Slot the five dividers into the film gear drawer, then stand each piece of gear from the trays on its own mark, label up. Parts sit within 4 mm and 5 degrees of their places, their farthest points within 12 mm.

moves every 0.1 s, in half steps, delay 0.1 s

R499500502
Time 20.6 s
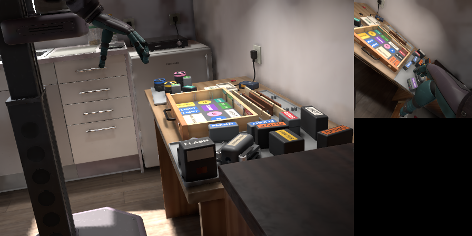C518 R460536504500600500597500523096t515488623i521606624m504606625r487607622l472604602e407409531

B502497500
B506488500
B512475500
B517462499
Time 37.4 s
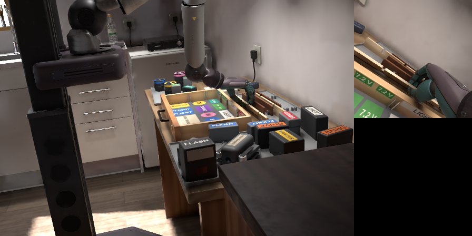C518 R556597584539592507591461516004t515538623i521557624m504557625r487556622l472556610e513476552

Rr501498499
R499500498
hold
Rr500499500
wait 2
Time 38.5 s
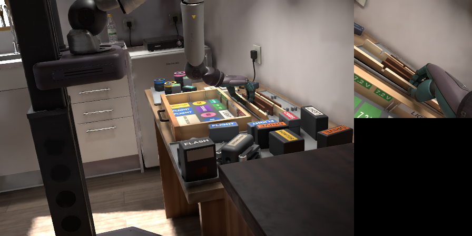C518 R556594584539592507590460516004t515538623i521557624m504557625r487555622l472556610e512471551

R478422496498508509500r500499500
R467432495500522513500
R461448495498534515500
R459466495500546515500r500499499e465456536
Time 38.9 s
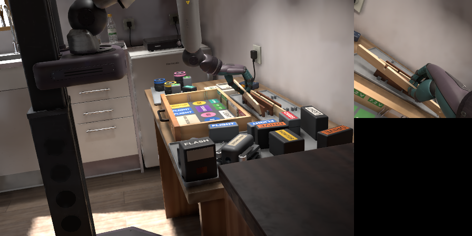C518 R554583583536593504593464510004t515538623i521557625m504557625r487555622l472556610e505459552

R463478496500552515500l500499500e472470540
R468486497501556512500e478482540
R472488496501562512500e482490539
R472490498501568512500e487496535
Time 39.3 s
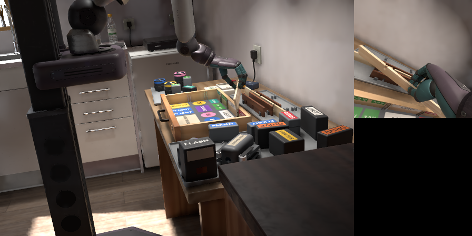C518 R549580582530595497595470488004t515538623i521557625m504557625r487554621l472555610e502455557

R472490496503576512500
R472490496505582511500
R472490496505586509500
R472492496505588509500
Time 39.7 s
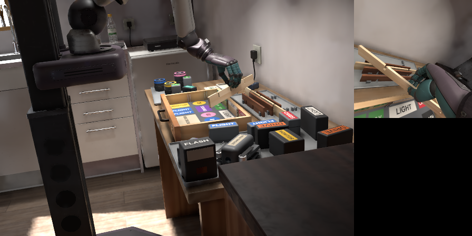C518 R545578582522597489585476453004t515538623i521557625m504557625r487554621l472555610e500455562

R472492498507588508500
R475492495507588508500
R477492494508590506500
R479492494507590504500
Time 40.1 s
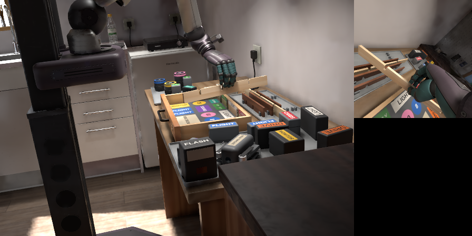C518 R540577581510598484551481416004t515538623i521557625m504557625r487554621l472555610e502459564

R480492496507590504500
R480492496507590502500
R482494495509588502500
R482494495508588500500
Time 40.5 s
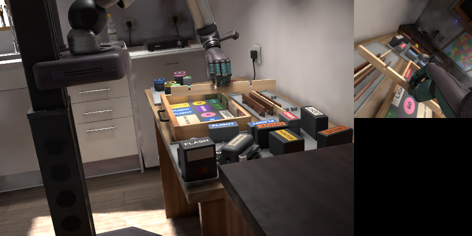C518 R537576581501599486507486401004t515538623i521557625m504557625r487554621l472555610e506464562

R483496492508588500500
R483496492506590498500
R483498492506590498500
R484500494506590498500
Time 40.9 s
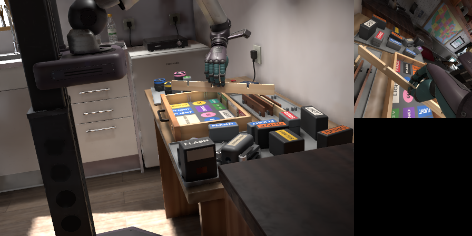C518 R534576580496599490461490409004t515538623i521557625m504557625r487554621l472555610e509467558

R484502494506588498500
R484504494505588496500e522526433
R486506494503586497500e526536411
R486508494503578497500e526544396
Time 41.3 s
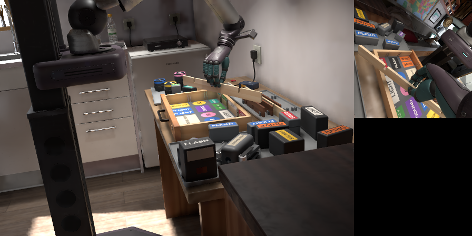C518 R532576580495600495423493436004t515538623i521557625m504557625r487554621l472555610e512471549

R488510495503570497500e522546398
R490512495503558497500e517546409
R491516497501546498500e511544426
R493520498501532498500e509540447
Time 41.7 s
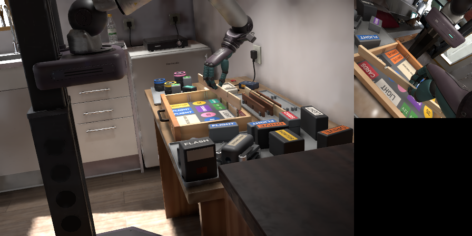C518 R530578579495600498406495465004t515538623i521557625m504557625r487554621l472555610e514476538

R495522497e508538464
R498516499502510499500
R498510499500504500500
hold
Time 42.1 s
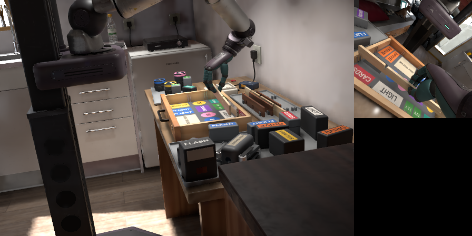C518 R530581579496600499402495479004t515538623i521557625m504557625r487554621l472555610e516482530

Ri500498500
hold
Rm500499500
hold
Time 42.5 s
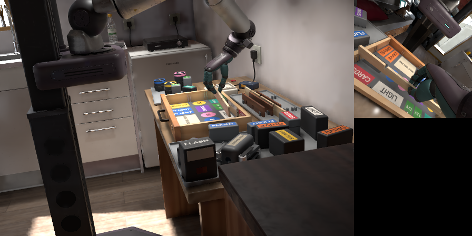C518 R530582579496600499402495479004t515538623i521557625m504557625r487554621l472555610e516482530

hold
R498498499501498502500i500498499
R498500501499496502500
R498500501497494505500
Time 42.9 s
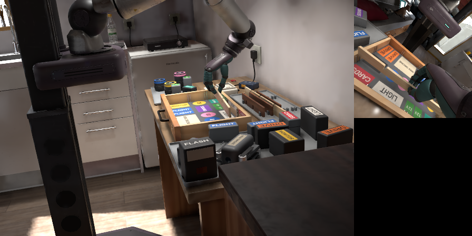C518 R530582579495600499402495479004t515538623i521557625m504556625r487554621l472555610e516483531

R498502501495494506500
R498506499495494506500
R498510499497496505500
R498514499
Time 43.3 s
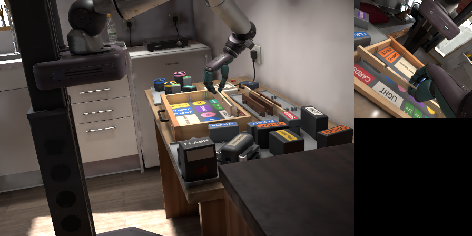C518 R530582579493600497403492476004t515538623i521557625m504556625r487554621l472555610e516484532

R499514498503498503500
R499510496
R499506496
R498502494
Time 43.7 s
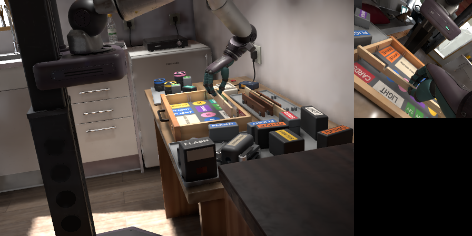C518 R529584579491600497404490475004t515538623i521557625m504556625r487554621l472555610e517486533

R498502494
R498502494498500499500
R499504496496500499500
R499506498
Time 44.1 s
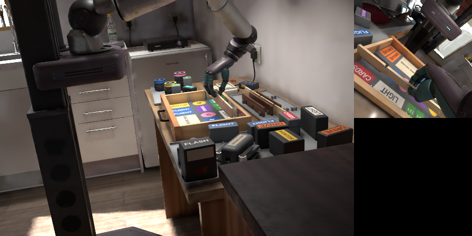C518 R529585579491600497404490475004t515538623i521557625m504556625r487554621l472555610e517487533

R498508501496500499500r500501500
R498508501496500499500
R498506501493500498500
R498504501
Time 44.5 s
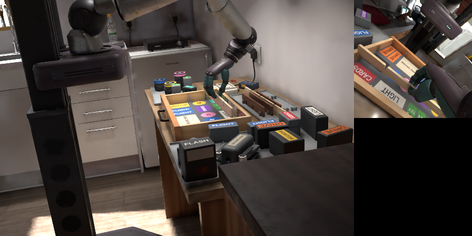C518 R529586579491599495404490475004t515538623i521557625m504556625r487555621l472555610e517487535

hold
R498502501
hold
hold
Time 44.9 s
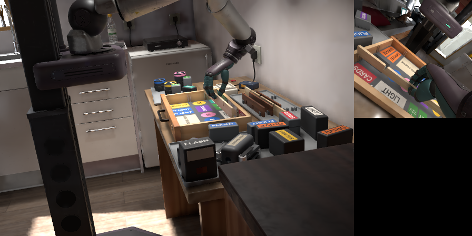C518 R529587579492599493404490475003t515538623i521557625m504556625r487555621l472555610e517488536

Rt501508498i500495499m500498500
R498496499t502514495i499492497m500496498r500499500
R498490499t502516494i499490496
R498482499t502516494m500495498l500499500
R498472499i500490496r501498499
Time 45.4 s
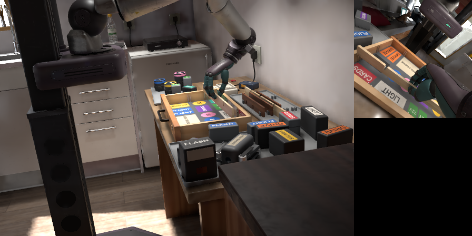C518 R529586579492599493404490475001t515540623i520556625m504556624r487555621l472555610e517487535

R499468498
R499474498
Rr500499500
hold
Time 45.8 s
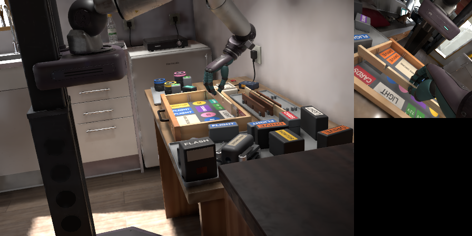C518 R529582579492599493404490475001t515540623i521556625m504555625r488555621l472554610e517484535

hold
hold
R498496499t501513495i499491497m501496498
R498494499t501510497i499493498m501497499
R498492499t500508498i499494498m501498499
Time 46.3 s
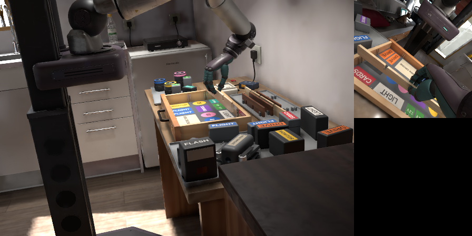C518 R529582579492599493404490475001t515540623i521557625m504555625r488555621l472554610e516484535

R499490498t500506498i500495498
Rt500505498i500496498m500499499
Rt500505498r499500500
Rt500504499i500496499
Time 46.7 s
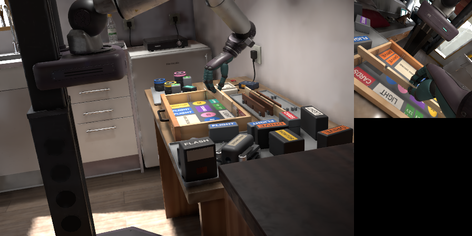C518 R529581579492599493404490475002t515539624i521556625m505556625r488555621l472554610e516484534

R498498501i500497499
Rm500499500r501500500
hold
hold
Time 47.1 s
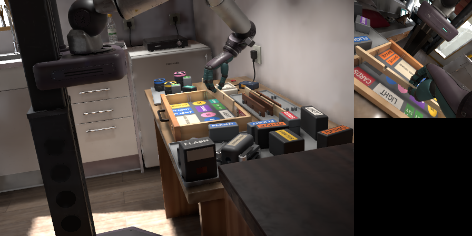C518 R529581579492599493404490475003t515538624i521556625m504556625r487555621l472554610e516484535

hold
hold
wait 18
R498500499504502499500
R497502497505504496500
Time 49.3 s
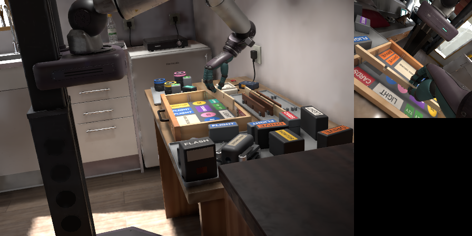C518 R529581579492599493404490475003t515538624i521556625m504556625r488555621l472554610e516484535

R497504497507504494500
R497506497506504492500
R497506497508504491500t501504499i500498500
R496508499508504491500
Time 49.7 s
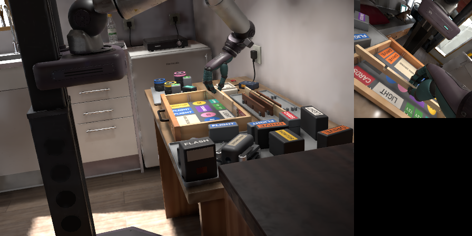C518 R529581579494600496403494477003t515538624i521556625m504556625r488555621l472554610e516483533

R497508497508504491500
R497512497507504494500t501505499i500496499l501499500
R499514496505504496500
R497516497506502498500
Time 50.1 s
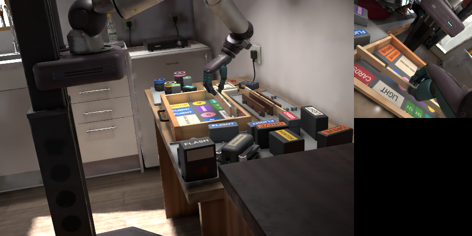C518 R529583579499600500402499479003t516538624i521557625m504556625r488555621l472554610e515482530

R497512497
R499508496
R498504494
R500502492
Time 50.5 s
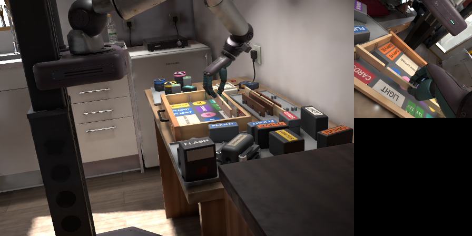C518 R529585579499600502402499479003t516538624i521556625m504556625r488555621l473553610e515483528

R498502494498500499500
R499504496496500499500
R499506498
R499508498494500500500
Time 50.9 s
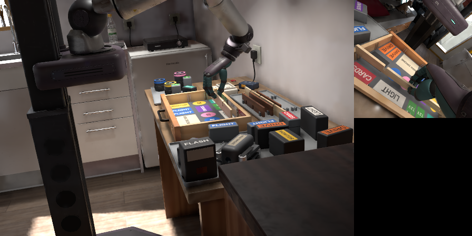C518 R529586578499600500402499480003t515538624i521556625m504556625r488555621l473553610e516483529

R498508501
R498506501494500500500
R498504501
R500502500498500499500
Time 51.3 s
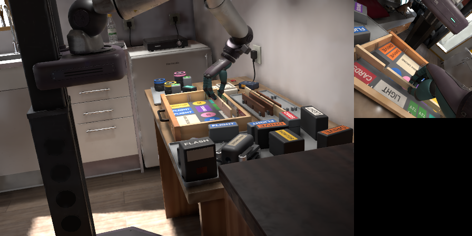C518 R529587579499600498402499480003t515538624i521556625m504556625r488555621l473553610e516484531

hold
hold
hold
R498500499t502508497i499495498m500498499
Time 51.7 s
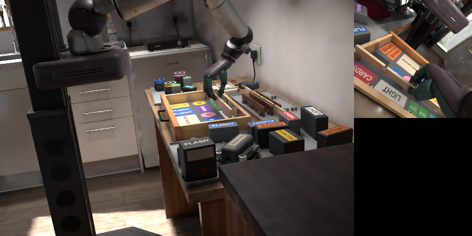C518 R529587579500600497402499480003t515538624i521556625m504556625r488555621l473553610e516484531

R498502499t503516494i499491497m500496499r500499499
R498506499t504524489i499487494m500493497r500498499
R498510499i499486494
R499520498t503524489l500499500
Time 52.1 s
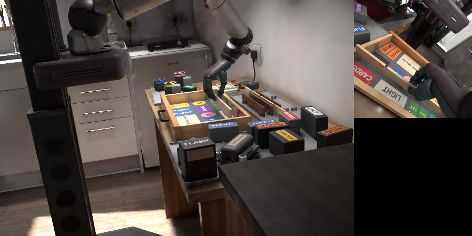C518 R529588579500600497402499480001t516540624i521556625m504555625r488555621l473553610e516485531

R499532498t503523490
R499542498
R497546497r500497499
R499540496
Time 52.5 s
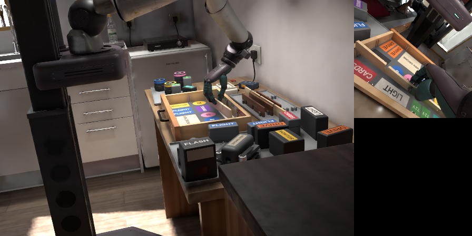C518 R529593579500600497402499480001t515540624i520556625m504555625r488555621l473552610e517488532

R498532499
hold
hold
R498512499
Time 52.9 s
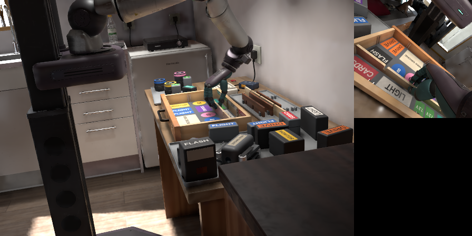C518 R529596579500600497402499480000t515540624i520556625m504555625r487555621l473552609e518490533

hold
R498512499
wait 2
R498510499t501512496i500493498m500497499r500499500
R498506499t499500500i500499500m500499500r500499500
R498502499t500498500i500502500m500502500r500502500l500502500
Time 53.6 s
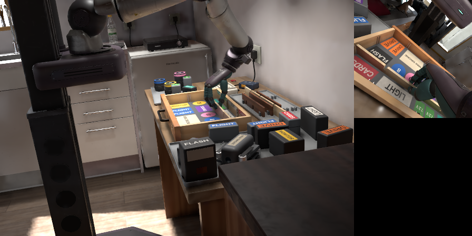C518 R529596579500600497402499480001t515539624i521556625m504555625r487555621l473552609e518490533

R498496499t500496500i500504500m500504500r500504500l501503500
R498478499i500504500m500504500r500505500l500503500
R499462498500496500500m500503500l500504500
R508448493500478500500t500497500i500501500m500502500r500503500l500506500
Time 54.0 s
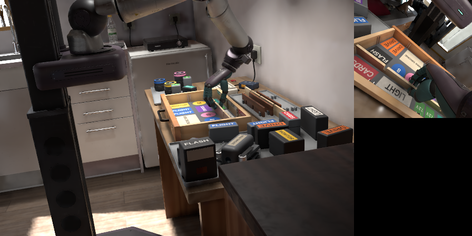C518 R529594579500600497402499479009t515535624i520560625m504559625r487559621l473556609e517489532

R524444489500456500500r500502500l500506500
R535452483500434500500m500501500r500502500l499506500
R544464481500420500500i500501500
R550476477500412500500t500499500
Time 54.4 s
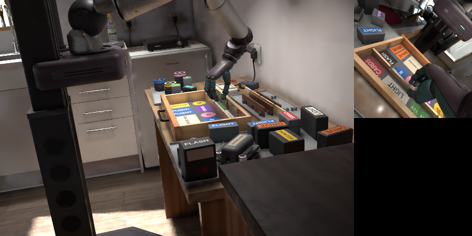C518 R534587577500600498412499453012t515533624i520560625m504561625r487561621l473563609e517484535

R551484476500408500500
R553488474500408500500
R551492475500406500500
R551494475500406500500
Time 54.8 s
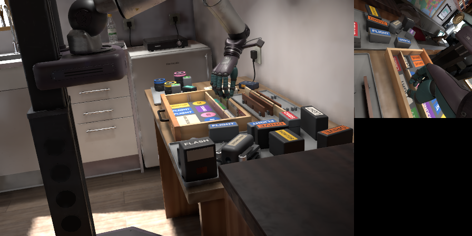C518 R542585573501600499444499417013t515533624i520561625m504561625r487562621l472563609e516482539

R551494475500406500500
R553494474500406500500
R551494475500406500500
R551494475500406500500
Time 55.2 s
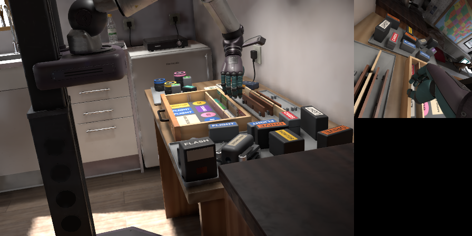C518 R550584569501600500491500400013t515533624i520561625m504561625r487562621l472563609e515477539

R551494475500406500500
R551494475498406501500
R551496475498406501500
R551496475500406500500
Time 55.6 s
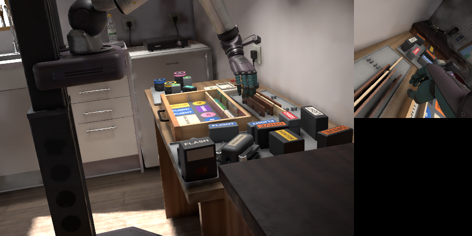C518 R559584566501600500540499408013t515533624i520561625m504561625r487562621l472563609e512472534

R551498475500408500500
R551498475500408500500
R551500475500408500500
R551500475500406500500
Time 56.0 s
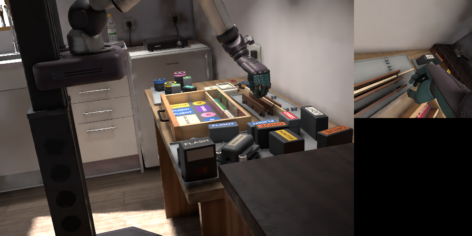C518 R567584562500600500578500438013t515533624i520561625m504561625r487562621l472564609e509468526

R551502475500406500500e482494432
R549506475500406500500
R549510475500410500500
R543514477500420500500
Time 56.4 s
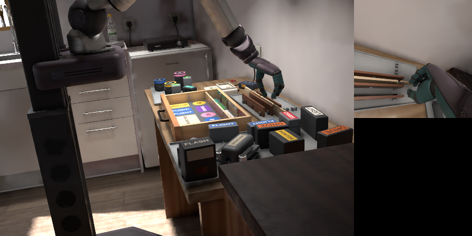C518 R574584559500600500597500477013t515533624i520561625m504561625r487562621l472564609e507467519

R536516481501434498500
R525520486501452498500
R516522491501470498500
R508516493500484500500
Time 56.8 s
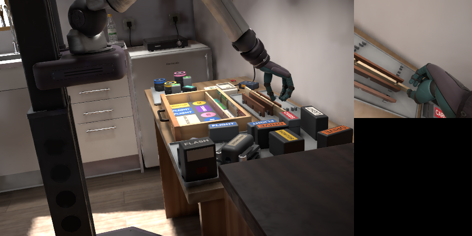C518 R579587556500600500599500512013t515533624i520561625m504561625r487562621l472564609e507468514

R503510497500492500500
hold
hold
hold
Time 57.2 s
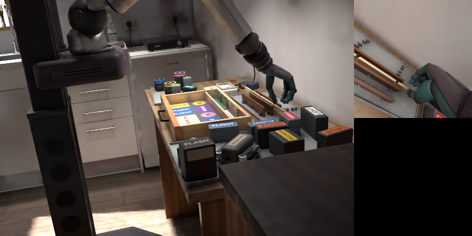C518 R580589556500600500599500517013t515533624i520561625m504561625r487562621l472564609e507470514

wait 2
R498506501501494498500
R497516503501488498500
R497528503501486498500
R497536503
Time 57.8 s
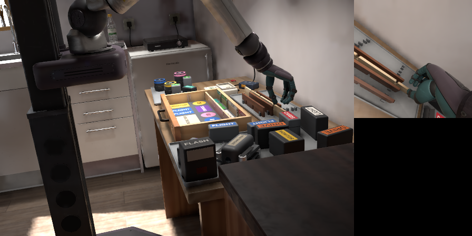C518 R580590556501600500598499520013t515533624i520561625m504561625r487562621l472564609e508472512

R498538501e509548474
R498534501t500504500i501496500m500496500r500496500l500494500e508546477
R498526501e505534482
R498516501i500496500m500496500r500495500l500494500e504522493
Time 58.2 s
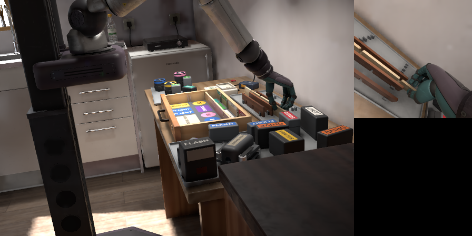C518 R580596556501600500597499523010t515534624i521560625m504559625r487560621l472561610e509479508

R499508498499500498500t500503500i500496500m500496500r500495500l500494500e503514497
Rt500503500i500496500m500496500r500495500
Rt500503500i500495500m500495500r500495500
Rt500504499i500498499m500499500r500496500l501498500
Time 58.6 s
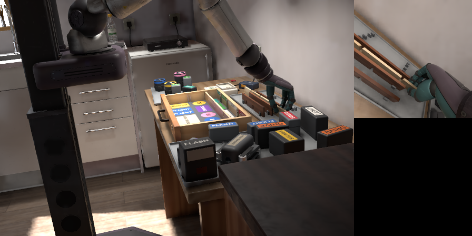C518 R580598556502600500597498523003t515537624i521556626m504555625r487554622l472554610e509480508

Rt502516494i499493497m501497498
Rt503527488i499488494m501495497r501497499
R498498501t504530486i499485493m501493496r501495498
R498490501i499484493m500492496l500499500
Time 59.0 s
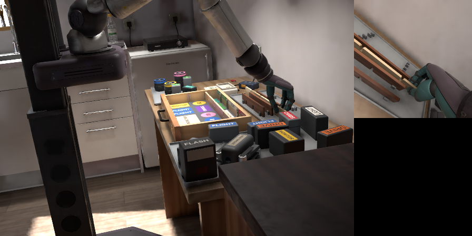C518 R580598556502600500597498523001t515539624i521555625m504554625r487553622l473552610e509480508

R498482501
R498474501502500499500
R498468499r501495498
R498456499502500501500
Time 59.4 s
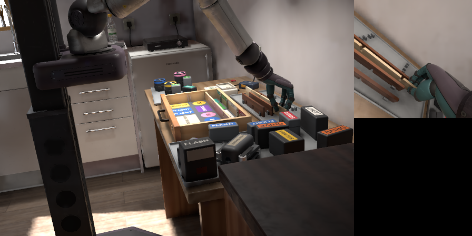C518 R580596556502600500597498524000t516539624i523554625m504553625r487552622l473552610e508478508

R499448498502500501500
R498442501504500501500
R498444501
R498450501
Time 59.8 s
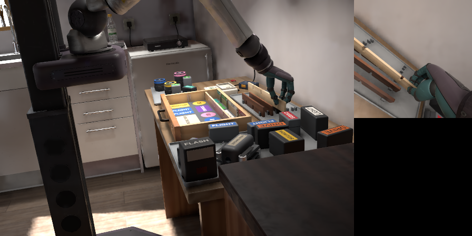C518 R580588556501600502597498524000t516539624i523555625m504553625r487551622l473552610e506469512

R498460501e487462520
R498474501
hold
hold
